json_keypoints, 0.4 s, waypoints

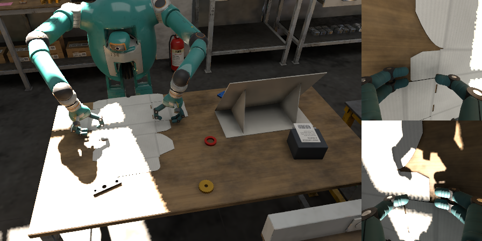R 605 -160 25, -1 31 -95, 1 -95 -31, 46, tips 0 -32 130, 12 31 131, -12 31 131. L 596 171 27, 0 -31 -95, 2 -95 31, 47, tips 0 33 129, 12 -31 130, -12 -31 131. Base. Camera 1594 70 902, -74 13 -66, 17 99 0
{"right": {"points": [605.7, -197.0, 139.5, 604.5, -128.9, 35.3, 605.5, -191.8, 15.2], "thumb": [0.0, -32.4, 129.8], "index": [11.5, 30.7, 130.8], "middle": [-11.5, 30.7, 130.8]}, "left": {"points": [595.5, 207.3, 141.4, 596.7, 138.8, 37.4, 595.2, 202.4, 17.0], "thumb": [0.0, 32.6, 129.4], "index": [11.5, -31.2, 130.4], "middle": [-11.5, -31.4, 130.6]}, "base": [0.0, 0.0, 0.000]}

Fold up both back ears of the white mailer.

{"right": {"points": [605.9, -193.4, 129.7, 604.7, -125.1, 25.5, 605.6, -188.4, 5.3], "thumb": [0.0, -32.5, 129.6], "index": [11.5, 31.0, 130.9], "middle": [-11.5, 31.0, 130.9]}, "left": {"points": [597.0, 207.5, 132.2, 598.2, 138.8, 28.2, 596.7, 202.8, 7.7], "thumb": [0.0, 32.7, 129.8], "index": [11.5, -31.0, 130.5], "middle": [-11.5, -31.4, 130.3]}, "base": [-0.1, 0.1, 0.000]}
